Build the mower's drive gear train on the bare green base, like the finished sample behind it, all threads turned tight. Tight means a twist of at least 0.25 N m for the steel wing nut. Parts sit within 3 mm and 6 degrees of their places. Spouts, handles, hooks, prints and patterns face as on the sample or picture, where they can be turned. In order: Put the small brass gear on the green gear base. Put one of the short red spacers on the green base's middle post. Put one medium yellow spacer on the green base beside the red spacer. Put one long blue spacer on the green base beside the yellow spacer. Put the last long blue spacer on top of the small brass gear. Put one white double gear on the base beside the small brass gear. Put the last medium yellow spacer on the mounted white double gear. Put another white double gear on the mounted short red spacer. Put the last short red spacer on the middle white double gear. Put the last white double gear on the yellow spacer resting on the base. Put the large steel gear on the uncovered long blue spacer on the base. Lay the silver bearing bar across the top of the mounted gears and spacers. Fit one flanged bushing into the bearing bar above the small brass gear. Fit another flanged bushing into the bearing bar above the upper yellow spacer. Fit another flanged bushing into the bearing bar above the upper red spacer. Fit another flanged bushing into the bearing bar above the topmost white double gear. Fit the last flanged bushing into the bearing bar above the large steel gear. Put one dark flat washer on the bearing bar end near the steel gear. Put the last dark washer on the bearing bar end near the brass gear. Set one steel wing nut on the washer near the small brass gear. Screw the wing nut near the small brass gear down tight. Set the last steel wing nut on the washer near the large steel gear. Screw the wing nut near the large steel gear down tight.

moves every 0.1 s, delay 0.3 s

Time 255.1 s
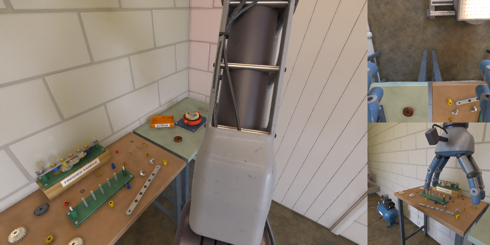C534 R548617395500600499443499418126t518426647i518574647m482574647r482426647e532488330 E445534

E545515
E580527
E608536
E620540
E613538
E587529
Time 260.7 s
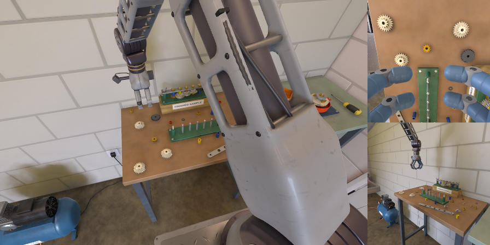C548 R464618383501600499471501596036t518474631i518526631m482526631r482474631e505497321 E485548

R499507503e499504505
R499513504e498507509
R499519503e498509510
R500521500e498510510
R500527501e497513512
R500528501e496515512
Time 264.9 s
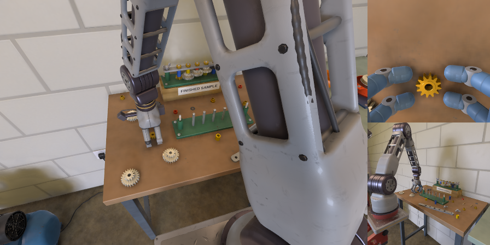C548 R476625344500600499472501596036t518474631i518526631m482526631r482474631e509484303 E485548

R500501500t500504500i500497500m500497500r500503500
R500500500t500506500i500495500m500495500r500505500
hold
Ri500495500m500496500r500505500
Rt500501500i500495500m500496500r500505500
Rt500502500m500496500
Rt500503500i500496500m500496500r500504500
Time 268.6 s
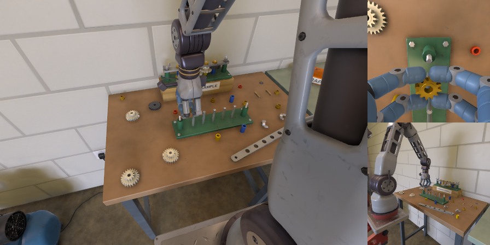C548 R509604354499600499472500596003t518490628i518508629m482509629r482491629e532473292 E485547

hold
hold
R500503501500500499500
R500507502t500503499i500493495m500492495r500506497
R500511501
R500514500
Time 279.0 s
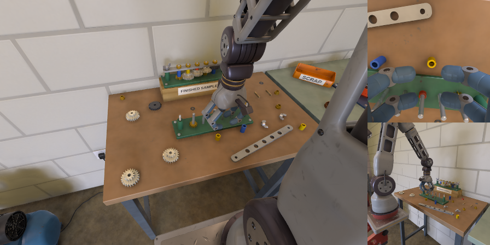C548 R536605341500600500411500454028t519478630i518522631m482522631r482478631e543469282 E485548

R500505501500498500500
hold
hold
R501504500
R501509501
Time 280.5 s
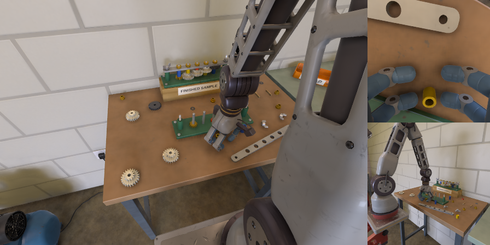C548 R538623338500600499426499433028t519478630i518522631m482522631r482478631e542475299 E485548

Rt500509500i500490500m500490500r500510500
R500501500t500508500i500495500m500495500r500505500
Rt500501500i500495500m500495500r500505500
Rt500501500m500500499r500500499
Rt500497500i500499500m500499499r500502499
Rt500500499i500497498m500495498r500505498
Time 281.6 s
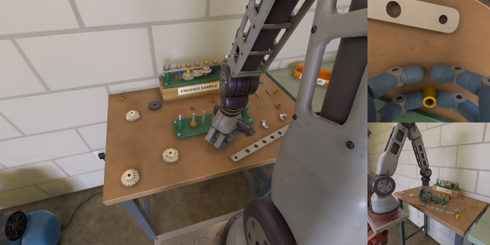C548 R538623338500600499426499433004t519488629i518508628m482514630r482486631e542474299 E485548

R500499500t500497501i500504502m500495498r500505498
R500496500t500496502i500506503m500497499r500503499
R500487500t500499501i500502501m500493497r500507497
R501475501t500503499i500496498m500489495r500511495
R502457505m500489494r500511494
R504446513
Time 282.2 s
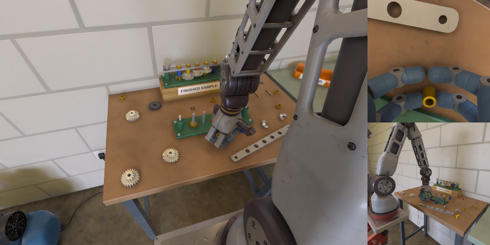C548 R538622338500600499426499433004t519488629i518508628m482514631r482486631e542474298 E485548

R511460533500501500500
R517483552m500490495r500510495
R517500550i500499500
R512503534t500500499i500499500r500509495
R506504517t500499500i500501500m500491495
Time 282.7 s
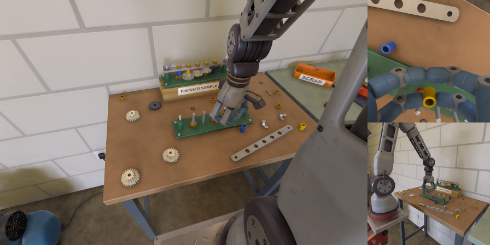C548 R541603348500600500425500434000t519491628i518505626m482514630r482487630e544469283 E485548

Rm500491496
hold
Rt500501500i500499500m500491495
Rm500490495r500510495
R499503500
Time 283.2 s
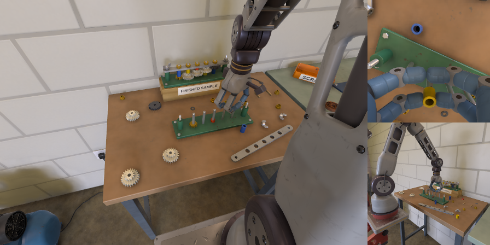C548 R545604360500600499425499434000t519490628i518505627m482514630r482487630e546473295 E485548

R499507500500499499500
R500514500r500509495
R500520500m500491495
R500523500
R500522499t500499500
R500514500i500500499m500491496
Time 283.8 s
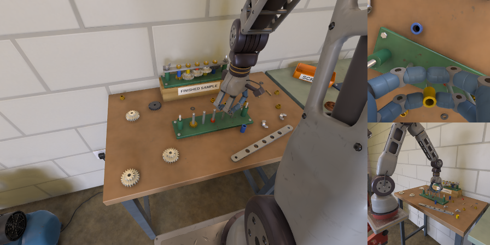C548 R545607360501600499426500433000t519490628i518505627m482514630r482487630e545473297 E485548

R500506500i500501500
Rt500501500i500500499
Rt500501500i500499500m500490495r500510495
Rt500502499i500498499
R500501500i500499500
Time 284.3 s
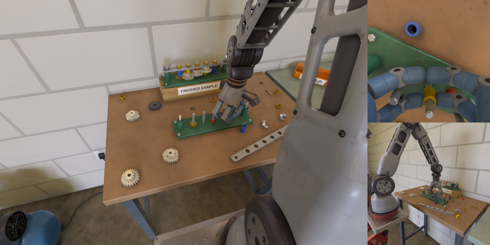C548 R545615360501600499426500433000t519489628i518505626m482514630r482487630e545476304 E485548

R500506500t500496501i500505502m500495497r500504497
R500512500t500488502i500515503m500506499r500494499
R500513500t500483504i500522504m500513500r500486500
R500510500t500486502m500514501r500486501
R500506500
R500502500m500504500r500496500
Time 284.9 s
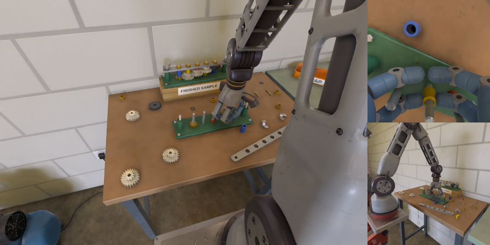C548 R545617360501600499426500433008t519486629i518510628m482515630r482485630e545477306 E485548

R500491500i500502500
R501479499500501500500
R507463497500504500500
R515458494500510500500
R527480489500520500500
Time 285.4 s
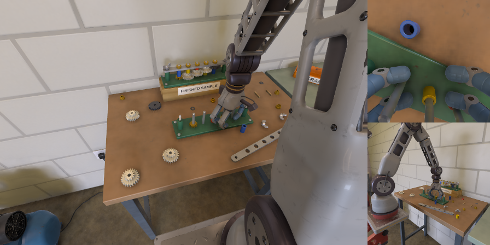C548 R545619360501600499426500433040t519472631i518527631m482528631r482472631e545478307 E485548

R535512483499528500500
R525527490500524500500
R511525496500515500500
R502515500
hold
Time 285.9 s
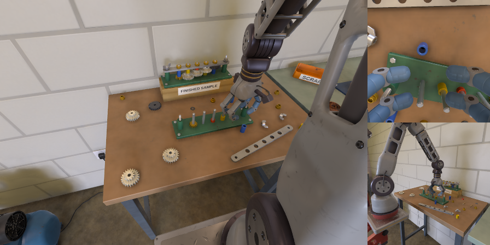C548 R552607357501600499414500449040t519472631i518528631m482528630r482472630e549473296 E485548

hold
hold
R500505500500501500500t500503500i500498500m500498500r500502500
R500510499t500507500i500495500m500495500r500505500
R500512499t500509500i500492500m500492500r500508500
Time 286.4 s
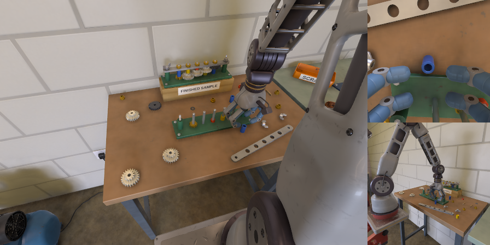C548 R557615355500600499406500466040t519472631i518528631m482528630r482472630e551475301 E485548

R500510500t500510500i500490500m500490500r500510500
R500507501t500508500i500489500m500489500r500511500
Rt500506500i500495500m500493500r500507500
R500501500t500505500i500495500m500495500r500505500
Rt500495499i500498499m500499499r500501499
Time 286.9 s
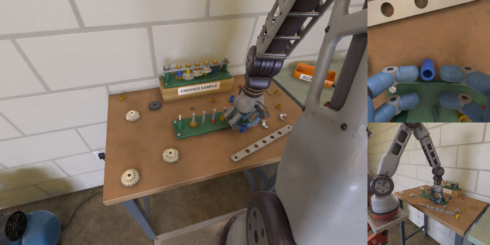C548 R557620355500600499406500467020t519483631i518519631m482519631r482481631e551477305 E485548

Rt500497498i500493497m500496498r500504498
Rt500501497i500490495m500493496r500507496
Rt500505497m500492496r500508496
Rt500508497i500491497m500492497r500508497
Rt500508497m500494498r500506498
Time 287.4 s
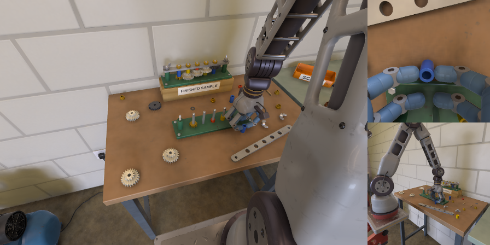C548 R557621355500600499406500467015t519482630i518513630m482512629r482488629e551477305 E485548

Rt500508497i500490496
Rt500505498i500492497m500498500r500502500
R500499500t500503499i500495498m500500501r500500501
R500497500
R500490500
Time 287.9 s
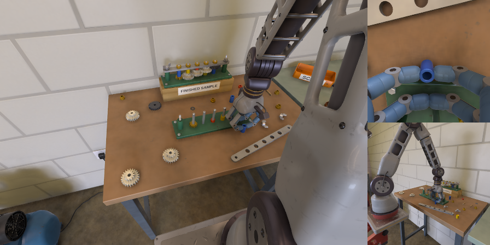C548 R557621355500600499406500467012t519485630i518512631m482506627r482494627e551477305 E485548

R499480501500499500500
R497465504500497500500
R493455510500493500500
R485460522500485500500t500503499
R479474533500478500500
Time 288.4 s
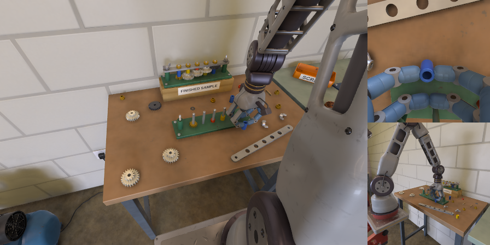C548 R557615355500600499406500466013t519484630i518513631m482507629r482493629e551476302 E485548

R480490531500479500500i500494497
R486499522500485500500
R492503511500492500500i500495497m500501500r500499500
hold
hold
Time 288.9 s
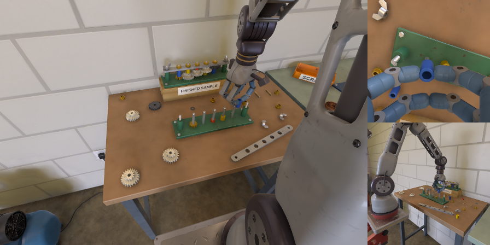C548 R549600367501600499419500441013t519484631i518512631m482507629r482493629e547473297 E485548

Rm500499500r500501500
R501501500
R501504501i500494497
R502508501r500501499
R501514500
R501519500
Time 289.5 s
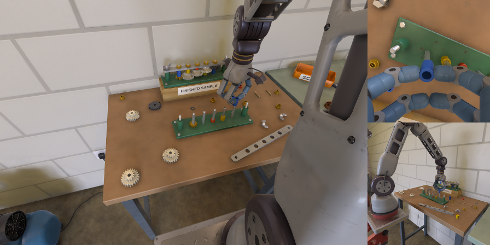C548 R548601369501600500422500437013t519484631i518512631m482507629r482493629e546474299 E485548

R500523500
R500522500
R500514500500500501500m500499499
hold
hold
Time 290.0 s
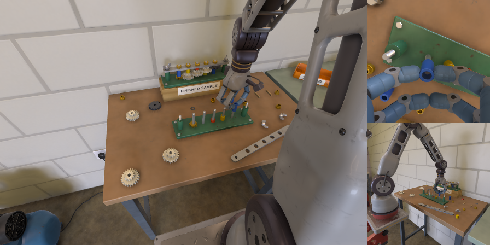C548 R548608369501600499422500437013t519484631i518513631m482507629r482493629e547477305 E485548

hold
R500507500t500502499i500497499
R500513500t500501500i500499500m500500501
R500515501t500499500i500501500m500501500r500499500
R500510500
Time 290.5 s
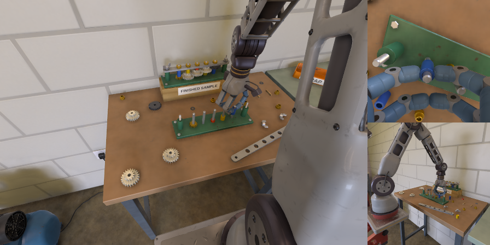C548 R548612369500600499422499437013t519484631i518513631m482507629r482493628e547478307 E485548

R500506500t500498499i500501499m500502499r500498500
Rt500498500m500502500r500498500
Rt500495500i500505500m500506501r500494501
R500498500t500493500i500508500m500512501r500488501
R500490500t500492500i500510500m500514501r500486501
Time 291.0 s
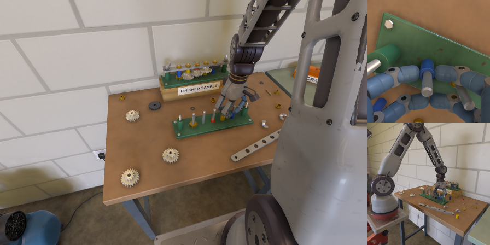C548 R548618369500600499422499437016t519483631i518514631m482508629r482492629e547480311 E485548

R501480502500501500500t500492500i500510500m500514501r500486501
R503468512500507500500
R506464525500515500500t500498500
R511474542500525500500t500501500
R515492554499533500500
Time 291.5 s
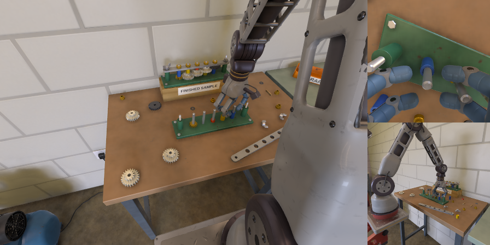C548 R548614369500600499422499438036t519473631i518524631m482523630r482477630e547479309 E485548

R516514555500538500500
R514526546500538500500
R510530527500528500500
R505525510501517499500
R501514501501507499500
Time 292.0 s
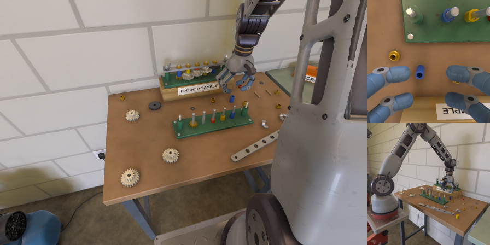C548 R554606391500600499402499480041t519472631i518528631m482528630r482472630e549484317 E485548

hold
hold
hold
R500505499t500505500i500496500m500497501r500503501
R500510498t500508500i500493500m500493501r500507501
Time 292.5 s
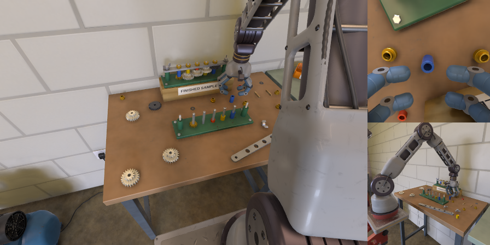C548 R556616398500600499400500508040t519472631i518528631m482528630r482472630e551491327 E485548

R501512499t500510500i500490500m500490500r500510500
R501510499t500509500i500489500m500489500r500511500
R500507500t499507500i500489500m500489500r500511500
R499503500501500500500t499506500i500495500m500495500r500505500
Rt500499499i500499499m500499499r500501499
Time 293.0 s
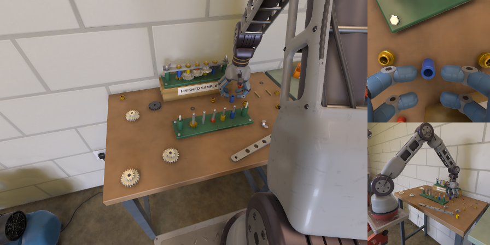C548 R557619397500600499400500508023t519481631i518520631m482520631r482480631e551492328 E485548

Rt500496498i500496497m500497497r500503497
Rt500499497i500491495m500493496r500507496
Rt500503497i500491495m500491495r500509495
Ri500494497m500494497r500506497
Rt500508498i500492498m500494498r500506498
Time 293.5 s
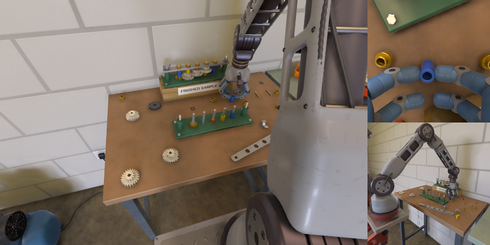C548 R556621397500600500400500508014t518483630i518513630m482512629r482488629e551493329 E485548

hold
Ri500490497m500494499r500506499
Rt500507497i500488495m500493498r500507498
R500499500t500506497
R500496500i500490494m500495497r500505497
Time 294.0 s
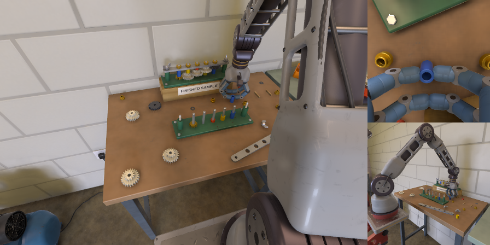C548 R556621397500600500400500508011t518485630i518512631m482506627r482494627e551493329 E485548

R501486500500501500500t500505498i500492496m500496498r500504498
R500473499t500504499i500493497m500498499r500503499
R494455495500502500500t500503499i500494497r500502499
R485446488500503500500m500499499r500501499
R468461473500504500500t500503499i499495498
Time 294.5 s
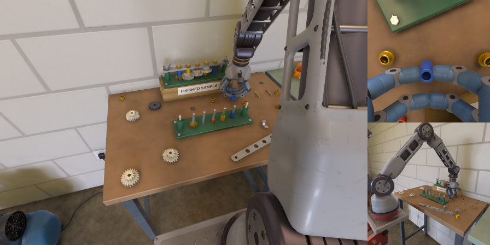C548 R556618397500600500400500509011t518484630i518511631m482506629r482494629e551492327 E485548

R452485460499504500500t500502499m500499500r500500499
R443499452499504500500m500499500
R443500451500504500500i499495497m500499500r500501500
R443500451500504501500t500503498i499495497
R446501453499503501500i499495497
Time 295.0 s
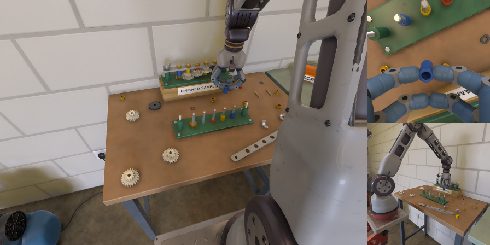C548 R541600385501600500401501515012t518483631i518511632m482507629r482493629e545480311 E485548

R457502463499503501500i499495497m500499499
R470504475t500504498i499495497r500502499
R485503488i499495497
Ri499495497m500498499
Ri499494497
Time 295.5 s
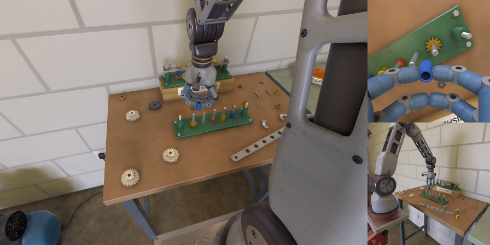C548 R516600362501600500402501521012t518483631i518511631m482507629r482493629e536474296 E485548

R500500501i499494497r500502499
Ri499494497
hold
R500502500
R500505500
R500509500i499494497
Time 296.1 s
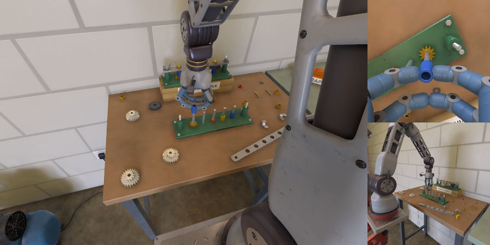C548 R513601360500600499402500521012t518483631i518511631m482507629r482493629e534473294 E485548

R500512501i499494497
R500515501i499494497
R500518500i499494497
R500515500i499494497
R500508500i499494497
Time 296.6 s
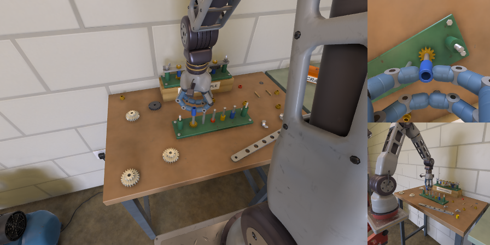C548 R513604360500600499402500521012t518484631i518511631m482507629r482493629e534474297 E485548

Ri498494497
Ri498494497
Ri498494497
R500504500500501499500t500502499i499497498m500499499r500501499
R500510500t500500499i500499500m500499500r500501500
R500514500500500500500t500499500i500501500m500501500r500499500
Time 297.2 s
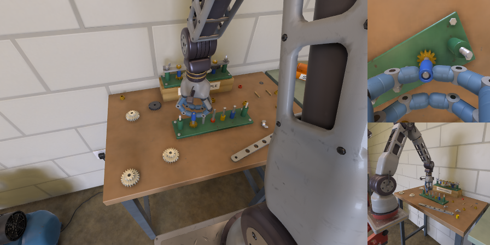C548 R513610360500600499402500521012t518484631i518511631m482507629r482493629e532476301 E485548

R500511500
R500508500t500499500i500501500m500502500r500498500
Ri500501500r500498500
Rt500495500i500505500m500505500r500495500
Rt500493500i500509500m500512501r500488501
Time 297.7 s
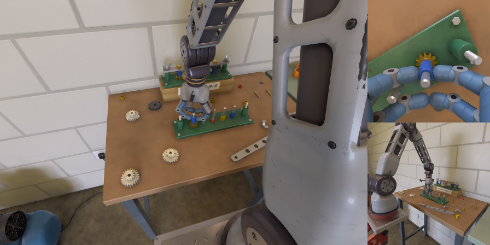C548 R513614360501600499402501522014t518482631i518512631m482508629r482492629e531478304 E485548

R500495500t500492500i500511499m500515501r500485501
R500486500500502500500t500491500i500511499m500515501r500485501
R496477493500509500500t500491503i500511500m500513501r500487501
R488471479500518500500t500494502i500508500m500509500r500491500
R480475463500527500500t500498500i500505500
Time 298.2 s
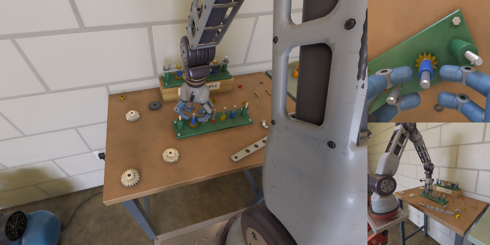C548 R513614360501600499402501522032t518474631i518522631m482521630r482479630e531478304 E485548

R473487451500533500500t500501498r500497500
R469498445500536500500
R468502443500537500500
R472512449499537501500
R479530461499538501500
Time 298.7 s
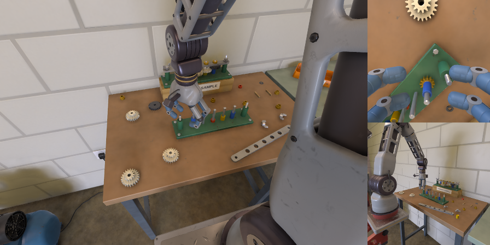C548 R505603344501600500420501560048t518467631i518532631m482532631r482468631e532471288 E485548

R487539477499532501500
R494534489500521500500
R499521497500511500500
R500510500
R501502501500501501500
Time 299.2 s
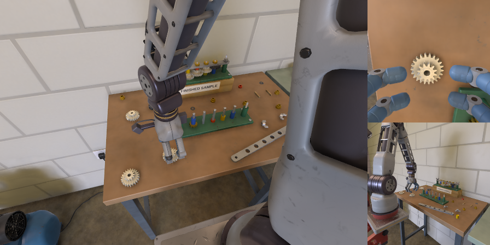C548 R494615324501600499469501595048t518468631i518532631m482532631r482468631e526471284 E485548

R500500500
hold
hold
hold
R500506500
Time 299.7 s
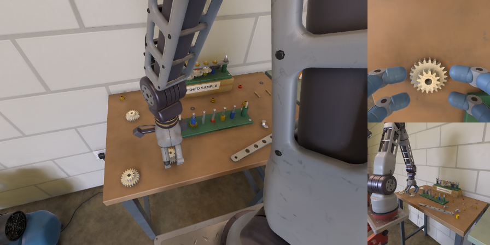C548 R494619324501600500475501597048t518468631i518532631m482532631r482468631e522473288 E485548

R500512500
R500515500
R500513500
R500510501
R500506500
R500503500
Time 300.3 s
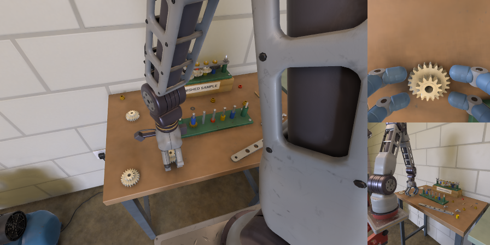C548 R494623323501600499475501597048t518468631i518532631m482532631r482468631e519475291 E485548

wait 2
R500501500t500503500i500497500m500497500r500503500
R500500500t500507500i500493500m500493500r500507500
Rt500510500i500495500m500495500
Rt500503500i500495500m500500501r500501500
Rt500500499i500497499m500496499r500502499
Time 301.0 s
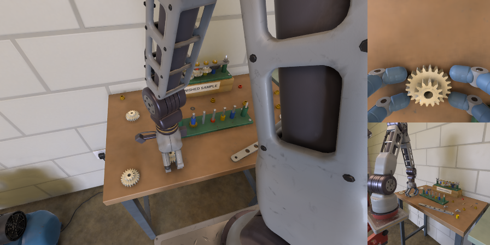C548 R494625324501600500475501597047t518468631i518532630m482531630r482468630e518476293 E485548

Rt500502498i500493497m500491497r500507497
Rt500506497i500490496m500488496r500511496
Rr500511496
R500500500m500491497
hold
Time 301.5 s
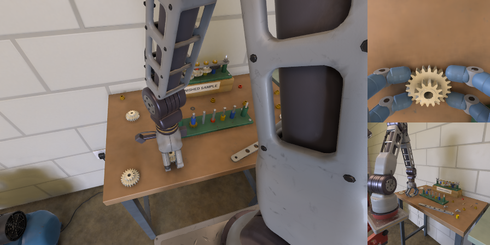C548 R494625324501600500475501597038t518473630i518527630m482528630r482472630e518476293 E485548

hold
R500499500
R500497500
R500489500
R501479501
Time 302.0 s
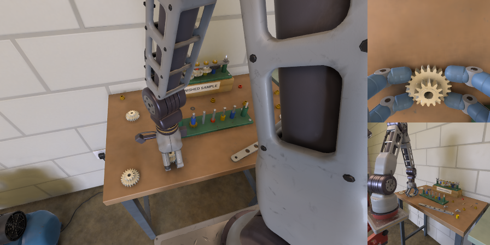C548 R494625324501600500475501597037t518474630i518526630m482526630r482473630e518476293 E485548

R505464506
R511453513499500500500
R521455525
R530467537
R538482545
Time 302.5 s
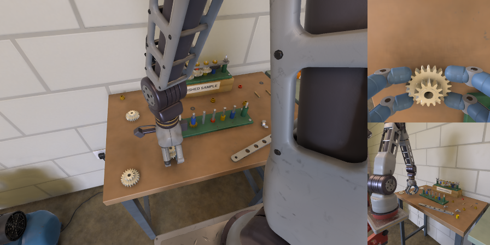C548 R495617324501600500474500597037t518474630i518526630m482526630r482473630e524472286 E485548

R541493548
R541502548
R538505545
R528509534
R518511521
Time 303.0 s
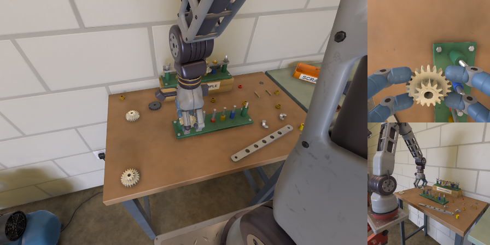C548 R510602343500600498474501597037t518474630i518526630m482526630r482473630e535470284 E485548

R508508510
hold
hold
hold
hold
